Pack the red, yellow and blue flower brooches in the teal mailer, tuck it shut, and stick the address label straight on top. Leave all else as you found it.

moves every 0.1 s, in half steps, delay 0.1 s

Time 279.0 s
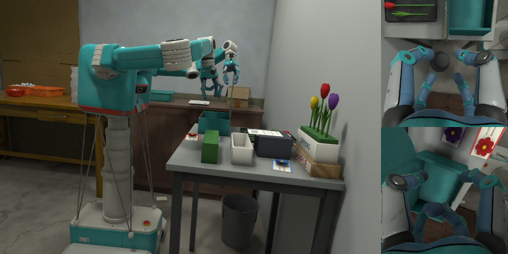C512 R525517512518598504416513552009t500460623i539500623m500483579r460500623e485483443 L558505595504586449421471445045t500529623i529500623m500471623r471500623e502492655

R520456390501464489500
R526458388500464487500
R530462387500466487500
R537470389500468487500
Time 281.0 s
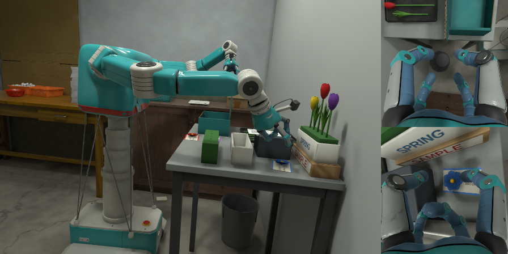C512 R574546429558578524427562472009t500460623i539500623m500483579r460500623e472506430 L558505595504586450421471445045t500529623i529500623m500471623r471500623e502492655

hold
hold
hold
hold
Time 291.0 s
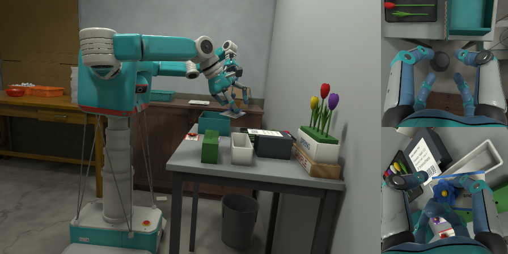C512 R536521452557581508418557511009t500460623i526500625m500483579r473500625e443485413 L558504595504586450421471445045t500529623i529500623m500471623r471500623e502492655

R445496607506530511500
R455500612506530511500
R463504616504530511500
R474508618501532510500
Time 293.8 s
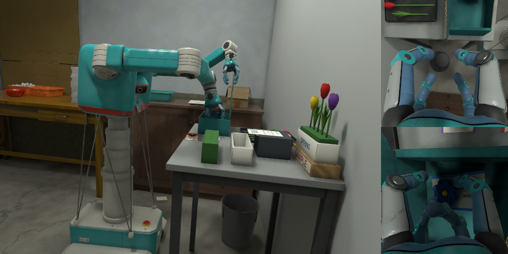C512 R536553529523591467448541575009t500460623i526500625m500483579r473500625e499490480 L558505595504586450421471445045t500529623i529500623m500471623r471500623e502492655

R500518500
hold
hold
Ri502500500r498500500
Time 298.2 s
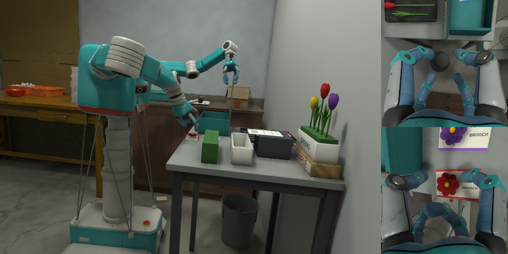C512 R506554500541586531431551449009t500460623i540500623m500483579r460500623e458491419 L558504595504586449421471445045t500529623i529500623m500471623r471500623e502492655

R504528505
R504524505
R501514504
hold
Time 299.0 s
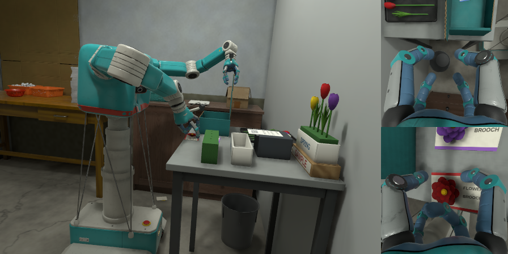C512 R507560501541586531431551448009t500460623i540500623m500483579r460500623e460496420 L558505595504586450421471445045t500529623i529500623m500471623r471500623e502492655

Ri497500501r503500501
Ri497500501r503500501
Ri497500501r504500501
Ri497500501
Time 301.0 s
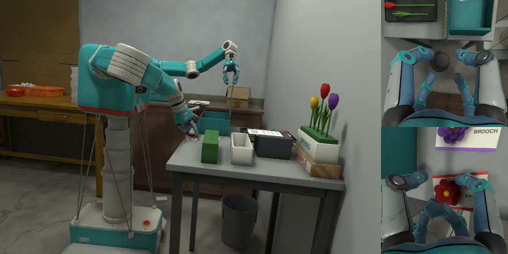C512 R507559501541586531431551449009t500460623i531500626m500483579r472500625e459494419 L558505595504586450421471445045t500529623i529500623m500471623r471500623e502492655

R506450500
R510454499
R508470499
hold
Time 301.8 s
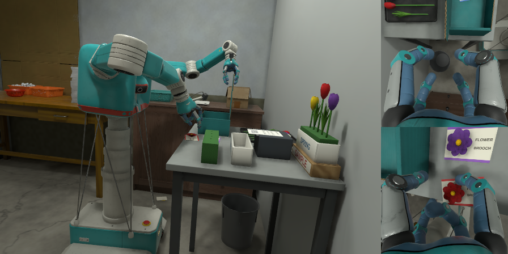C512 R509549501541586531432551448009t500460623i531500626m500483579r472500625e459489419 L558505595504586450421471445045t500529623i529500623m500471623r471500623e502492655

hold
R499500498
hold
R498498501
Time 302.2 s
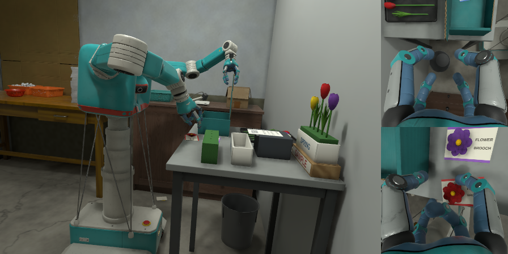C512 R509550501541586531432552448009t500460623i531500626m500483579r472500625e459489419 L558505595504586450421471445045t500529623i529500623m500471623r471500623e502492655

hold
R498496501i503500499r497500499
hold
Ri503500499r497500499
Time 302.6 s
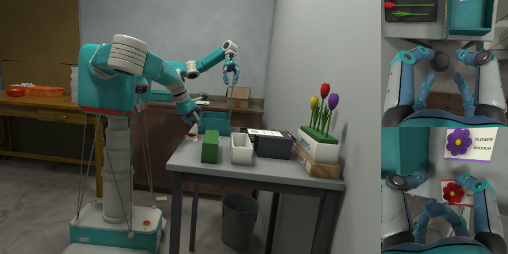C512 R509550501541586531432551448009t500460623i532500626m500483579r471500625e459489419 L558505595504586450421471445045t500529623i529500623m500471623r471500623e502492655

Ri503500499r497500499
Ri503500499r496500499
Ri503500499r496500499
Ri503500499r495500500
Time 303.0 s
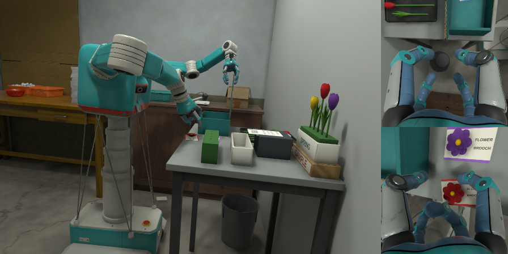C512 R509550501541586531432552448009t500460623i535500624m500483579r467500623e459489419 L558505595504586450421471445045t500529623i529500623m500471623r471500623e502492655

Ri504500499r494500500
Ri504500499r494500500
Rr496500500
hold
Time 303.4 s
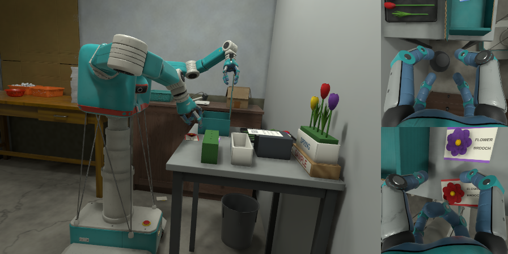C512 R509550501541586531432552448009t500460623i539500623m500483579r461500623e459489419 L558505595504586450421471445045t500529623i529500623m500471623r471500623e502492655

hold
R491514499
R484528497
R484532497
R489530499e499514498
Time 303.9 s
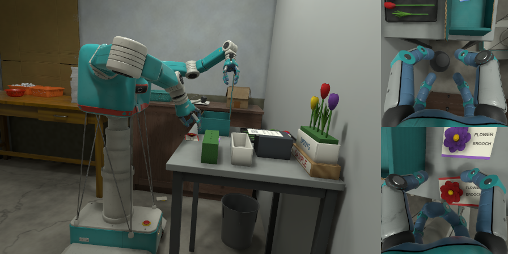C512 R507554500541586531431552449009t500460623i540500623m500483579r461500623e458492419 L558505595504586450421471445045t500529623i529500623m500471623r471500623e502492655

R494526500
R497520499
R497510499
hold
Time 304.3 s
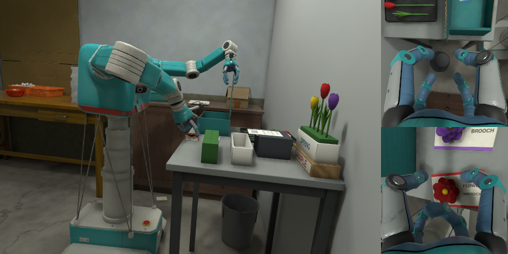C512 R506560500541586531431551448009t500460623i540500623m500483579r461500623e459495419 L558505595504586450421471445045t500529623i529500623m500471623r471500623e502492655

R498498501
hold
R500498500i494500500r506500500
Ri497500501r503500501
Ri497500501r503500501
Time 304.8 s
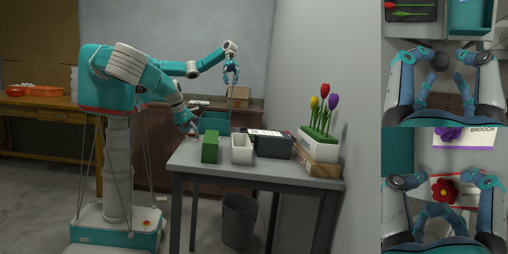C512 R506560500541586531431551448009t500460623i537500623m500483579r464500623e459495419 L558505595504586450421471445045t500529623i529500623m500471623r471500623e502492655

Ri497500501r503500501
Ri497500501r503500501
Ri497500501r503500501
Ri496500501r504500501
Ri496500500r505500500
Ri495500500r505500500
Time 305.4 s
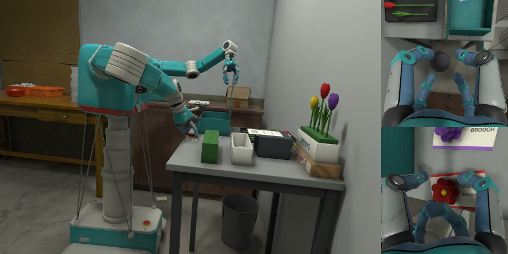C512 R506560500541586531431551448009t500460623i533500625m500483579r468500625e459495419 L558505595504586450421471445045t500529623i529500623m500471623r471500623e502492655

Ri495500500r506500500
Ri495500500r506500500
Ri495500500r506500499
Ri494500499r506500498
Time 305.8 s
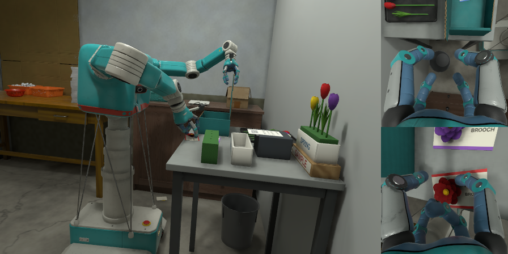C512 R506560500541586531431552449009t500460623i530500626m500483579r471500626e459495419 L558505595504586450421471445045t500529623i529500623m500471623r471500623e502492655

Rr506500499
R498496501r504500499
R498494501r504500499
hold
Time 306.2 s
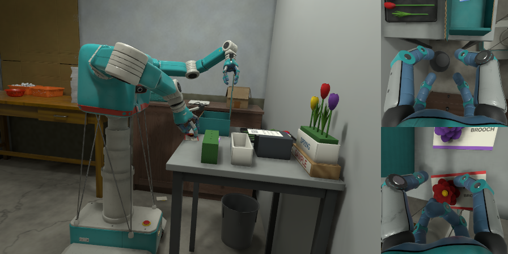C512 R506560500541586531431551449009t500460623i528500625m500483579r474500625e459495419 L558505595504586450421471445045t500529623i529500623m500471623r471500623e502492655

hold
hold
Ri491500498r509500498
hold
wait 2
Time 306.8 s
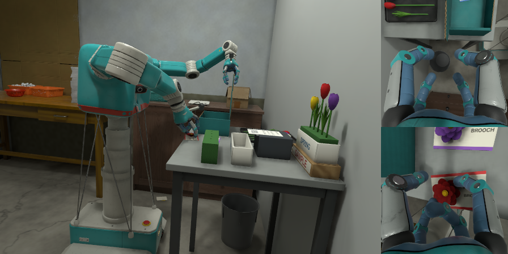C512 R506560500541586531431551448009t500460623i527500625m500483579r475500625e459495419 L558505595504586450421471445045t500529623i529500623m500471623r471500623e502492655

hold
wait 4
R500476500
R500454500500502500500
R508436504497514503500
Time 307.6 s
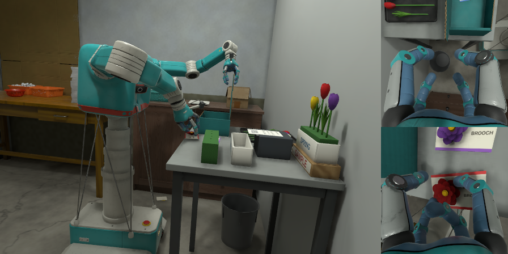C512 R507555500541586531431552449009t500460623i527500625m500483579r475500625e458492419 L558505595504586450421471445045t500529623i529500623m500471623r471500623e502492655

R519426513492528507500
R537418528489546510500e580464556
R550414542489560512500
R554424562491568509500
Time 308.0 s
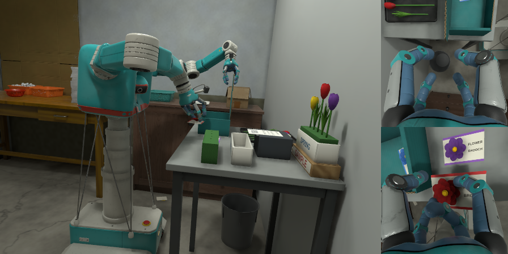C512 R514538505541590511415543471009t500460623i527500625m500483579r475500625e473484430 L558505595504586450421471445045t500529623i529500623m500471623r471500623e502492655

R551440576494572506500
R546466588497574503500
R544486595498574501500e575490648
R544502593501576497500
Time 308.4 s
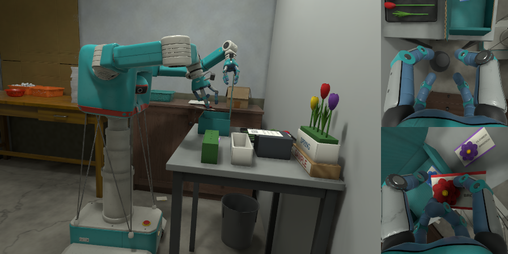C512 R525530523537592486410539519009t500460623i527500625m500483579r475500625e493481459 L558505595504586450421471445045t500529623i529500623m500471623r471500623e502492655

R542508589503576495500e537498635
R544506576504570492500e520488622
R544498563504562492500e508488605
R534492546504548494500
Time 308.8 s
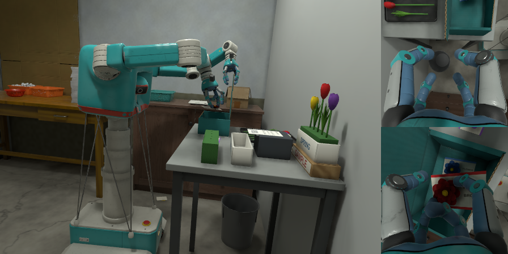C512 R534531540528591470434541563009t500460623i527500625m500483579r475500625e499479487 L559504595504586449421471445045t500529623i529500623m500471623r471500623e502492655

R522494528503534495500e498498551
R513494513e498492526
R501496504501504497500
hold
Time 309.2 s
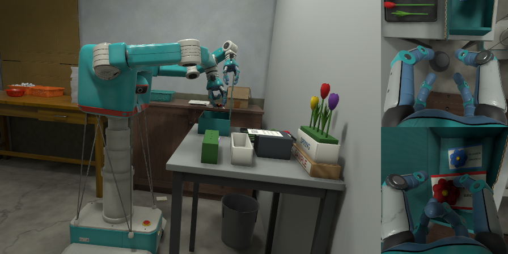C512 R537531544525591467445541573009t500460623i527500625m500483579r475500625e498479494 L558505595504586450421471445045t500529623i529500623m500471623r471500623e502492655

hold
R496518495503500503500
R491542492506500506500
R489560493506500504500
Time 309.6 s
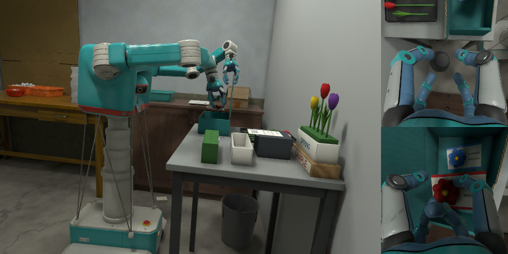C512 R537536543523592470444538574009t500460623i527500625m500483579r475500625e499481492 L558505595504586450421471445045t500529623i529500623m500471623r471500623e502492655

R492570494505498503500
R493568498503498501500
R496556499
R498544501
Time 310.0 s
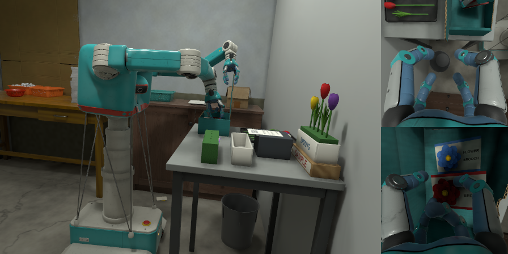C512 R536550542522593471444536574009t500460623i527500625m500483579r475500625e499490491 L558505595504586450421471445045t500529623i529500623m500471623r471500623e502492655

R498536501
R498532501
R498526501
R498514501
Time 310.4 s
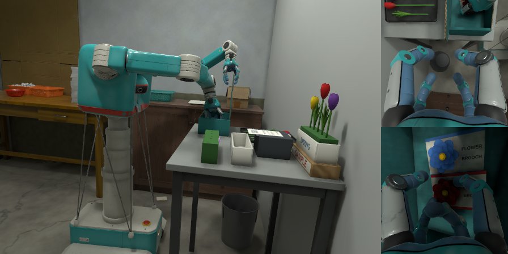C512 R536558542522593471444536574009t500460623i527500625m500483579r475500625e499494491 L558505595504586450421471445045t500529623i529500623m500471623r471500623e502492655

hold
hold
Ri508500500r492500500
hold
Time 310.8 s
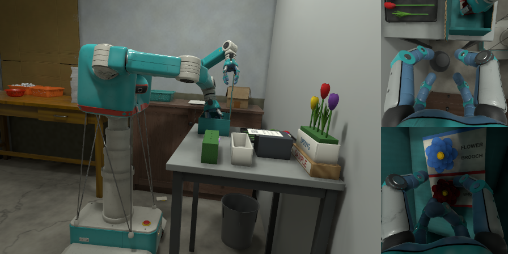C512 R536559543522593471444536574009t500460623i527500625m500483579r474500625e499494492 L558505595504586450421471445045t500529623i529500623m500471623r471500623e502492655

hold
Ri510500500r491500500
Ri511500501
Ri512500501r496500500
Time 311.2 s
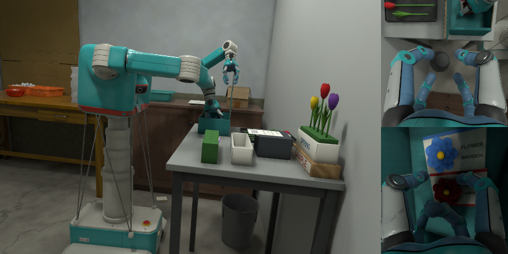C512 R536559543522593471444536574009t500460623i536500625m500483579r464500626e499494492 L558505595504586450421471445045t500529623i529500623m500471623r471500623e502492655

Ri512500500
Ri511500500
Ri507500500
Ri501500501
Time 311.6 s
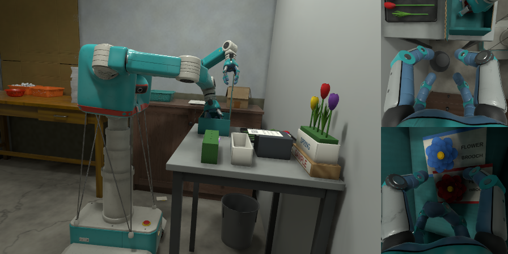C512 R536559542522593471444536574009t500460623i546500625m500483579r462500625e499494492 L558505595504586450421471445045t500529623i529500623m500471623r471500623e502492655

Ri495500502
hold
R499498498i495500501 L496500501501498502500t500504500i504500500m500496500r496500500
R500486500 L487510513504490507500t500513500i512500500m500488500r488500500
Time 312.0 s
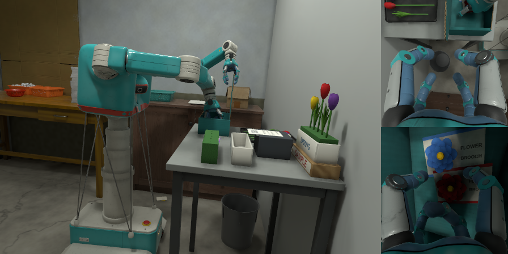C512 R535558542521593471444536574009t500460623i544500627m500483579r462500625e499494492 L558505595504586450422471445046t500530623i530500623m500470623r470500623e502492655

R500468500 L477524525508478512500t500520500i520500500m500480500r480500500
R500448500i498500500 L461536541515466518500t500523500i524500500m500476500r476500500
R498436501r499500499 L447546556521456525500
R498430501r498500498 L432552567523446526500
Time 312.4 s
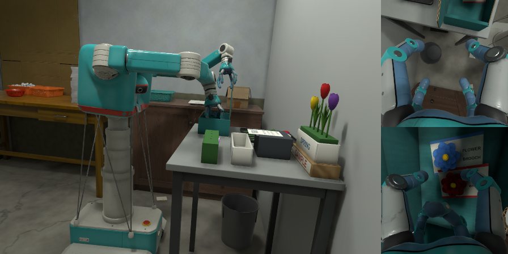C512 R536549542522593471444536574009t500460623i541500627m500483579r462500625e499489490 L550513603503592460442469425093t500554624i553500624m500447624r447500624e498495664

R497424499502496499500 L420556571525440525500e448504578
R492418494503486497500 L416558570525440523500e446496573
R488412489504476494500 L415560566526440521500e446500565
R487406485504468492500 L418568563525440517500
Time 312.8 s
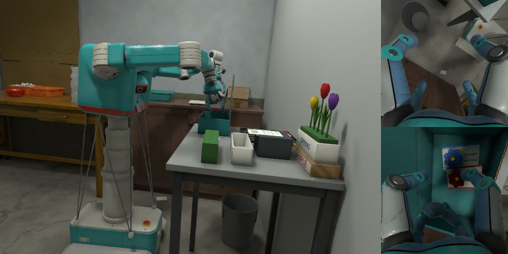C512 R534532541527593476437536569009t500460623i541500627m500483579r461500624e499479485 L533526619500598480486480403100t500556624i557500623m500443623r443500623e486496680

R484402484503464491500 L422572562524440515500
R480400484503464489500 L421574560525442511500
R480400484503464489500 L425576559526444508500
R479400482500464487500 L429580560523446505500
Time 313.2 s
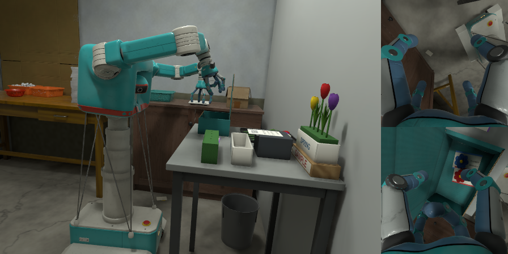C512 R531510538540591488424540550009t500460623i541500627m500483579r460500624e495468474 L516543633497600498531499405100t500556624i557500623m500443623r443500623e474498690

R479402482500464487500 L431584559522448503500
R479402482499462485500 L434586560523450501500
R478400480499462484500 L436586560523450499500
R478402480499464484500 L437588559522452497500
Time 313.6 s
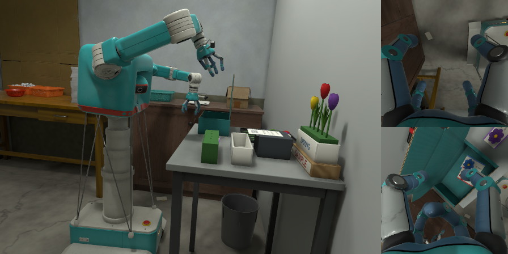C512 R527489534552585501418550527009t500460623i541500627m500483579r460500624e489458464 L501563646494599513565514425100t500556624i557500623m500443623r443500623e462500697

R477402482498466482500 L440590560521456495500
R479402482496466480500 L443590561519458494500
R479402482496464480500 L444590561518458492500
R478402480495464479500 L447592562520460491500
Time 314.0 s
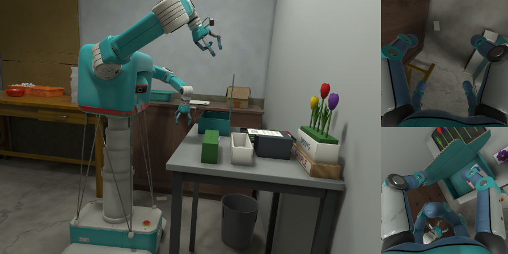C512 R522468530562577514422562504009t500460623i541500627m500483579r460500624e482452455 L489583660491596526586520453100t500556624i557500623m500443623r443500623e453505700

R478402480494466477500 L447592562518464492500
R481402481494468475500 L449592561518466490500
R481402481493468473500 L451594561517466488500
R480402479490468472500 L451594563515468489500
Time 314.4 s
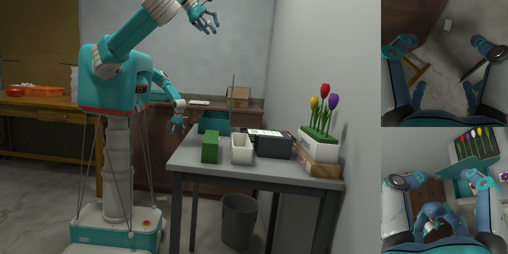C512 R518447526570565528437576482009t500460623i541500627m500483579r460500624e475448449 L478604674490593536596518481100t500556624i557500623m500443623r443500623e445514701

R480402479490470472500 L452594565513470489500
R483402480492470469500 L454594564513472487500
R485402480492470469500 L454594564513474487500
R485406482490474470500 L454592564513476487500
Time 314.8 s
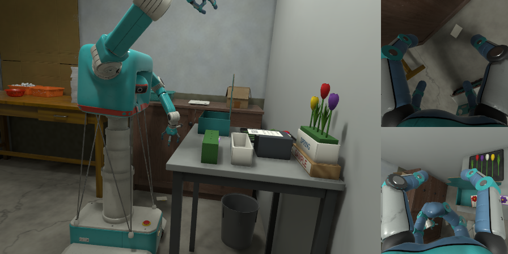C512 R515425522576551542462586465009t500460623i541500627m500483579r460500624e470445445 L467626689488589543599511504100t500556624i557500623m500443623r443500623e438524699

R484412484490476470500 L454588564511478488500e477548482
R487426485493480473500 L458578558509482491500
R489440487494484477500 L467564547508486491500
R492454490496488482500 L473548534504488492500
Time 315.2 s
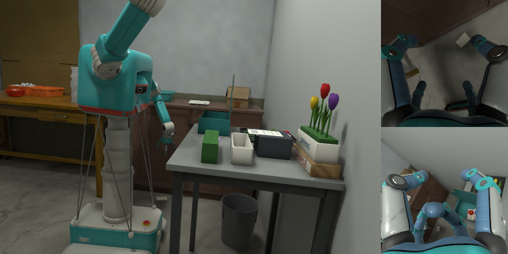C512 R512409519577538551486588455009t500460623i541500627m500483579r460500624e467443445 L458644702488587548598503519100t500556624i557500623m500443623r443500623e434534695

R494468496496494489500 L483530525503492495500
R497484497498498494500 L492514513
hold
L498498501
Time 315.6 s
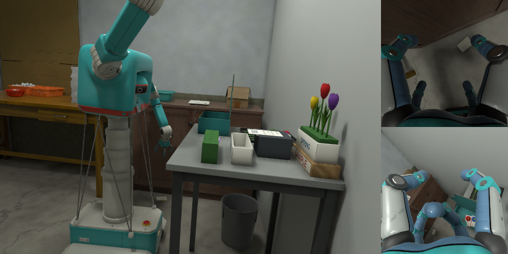C512 R511405518578534553493588454009t500460623i541500627m500483579r460500624e467442445 L456648705488587548597500523100t500556624i557500623m500443623r443500623e432537693

hold
hold
R500502500 L500500500
R500508500e499510498 L500508500e497514499
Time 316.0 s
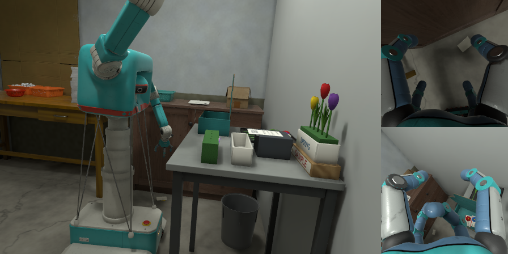C512 R511405518578534553492588454009t500460623i541500627m500483579r460500624e467443445 L456648705488587549597500523100t500556624i557500623m500443623r443500623e432537693

R500516500e502520499 L499518498e495524497
R500524500e506530500 L497524499e494530500
R500532500e506536500 L500530500e496536499
R500538500e508542499 L497538499e497544499
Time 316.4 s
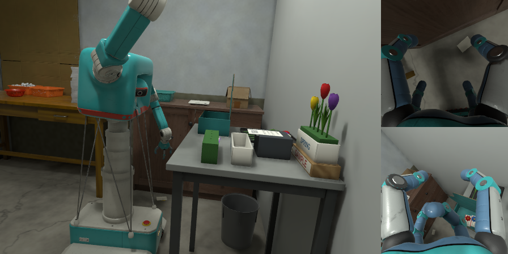C512 R512411518578534553492588454009t500460623i541500627m500483579r460500624e468449444 L455654705488587549597500523100t500556624i557500623m500443623r443500623e431544693

R500542500e508546497 L499544498e499548496
R500550500e509548495 L500550500e497554492
R500544500e509546497 L498544501e499548496
R500540500e510544499 L498540501e499542498
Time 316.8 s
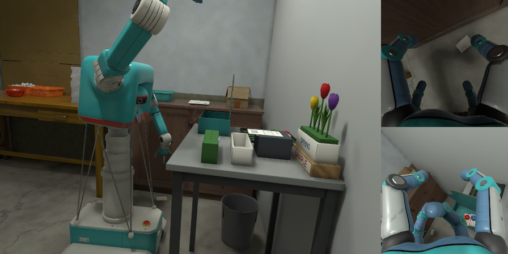C512 R512422518578534553492588454009t500460623i541500627m500483579r460500624e470459444 L455665705488587549597500523100t500556624i557500623m500443623r443500623e431554692

R499536503e509540501 L498536501e500538500
R500536500e509540501 L498536501e500540500
R500538500e508540499 L500536500501500502500e502540499
R500536500e509540501 L499536498e502540499
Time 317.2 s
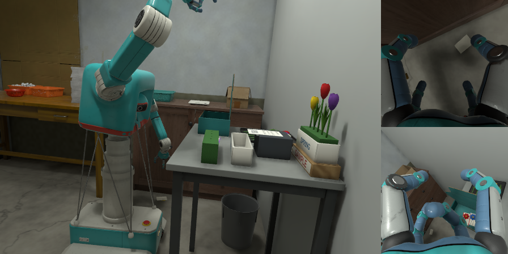C512 R512431518578534553492588454009t500460623i541500627m500483579r460500624e472468444 L455674705488586549597501523100t500556624i557500623m500443623r443500623e431563692

R498538501e509540501 L500538500e500540500
R498538501501498502500e511542501 L498538501e500540500
R500536500e511540501 L499536498e501538502
R500538500500500500500e511540501 L500538500e500540500
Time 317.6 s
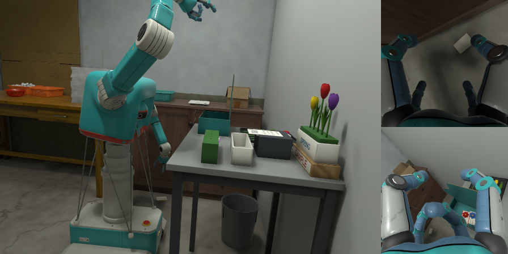C512 R513439518577535553492588454009t500460623i541500627m500483579r460500624e474477444 L455682705487586549597501523100t500556624i557500623m500443623r443500623e431572692

R500538500e511540501 L498540501e500542500
R500536500e511540503 L498538501e501540502
R500540500e511542503 L500538500e503540501
R498540501e513542502 L500538500e503540501
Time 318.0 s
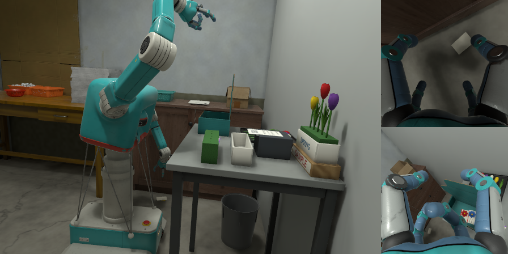C512 R513449518577535553492588454009t500460623i541500627m500483579r460500624e477486444 L454691705487586549597501523100t500556624i557500623m500443623r443500623e431581692

R497540499e513542502 L500540500e502542499
R498538501e511540503 L498538501e500540500
R500540500e511540503 L497540499e502542499
R498536501e514540504 L500538500e503540501
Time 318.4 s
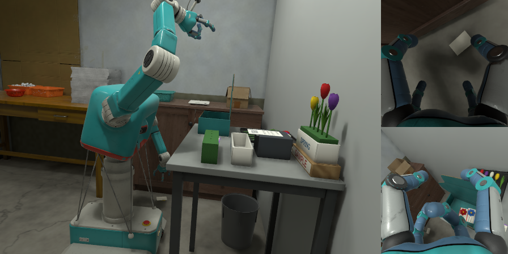C512 R513458518577535553492588454009t500460623i541500627m500483579r460500624e479495445 L454701705487586549597501523100t500556624i557500623m500443623r443500623e432590692

R498536501e514540504 L500538500e502540499
R498538501e513540502 L498538501e502540499
R498538501e513540502 L500538500e502542499
R498536501e514540504 L502538499e502540499
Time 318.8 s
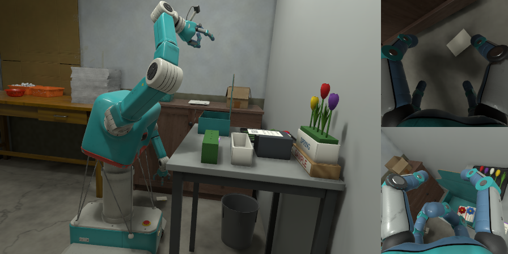C512 R513467518577535553492588454009t500460623i541500627m500483579r460500624e482504445 L455709705487586549597501523100t500556624i557500623m500443623r443500623e432598692

R498536501e514538504 L499536498e500538500
R497536499e513538502 L499536498e500540500
R497536499e514538504 L500538500e502540499
R496536501e514538504 L500538500e502540499
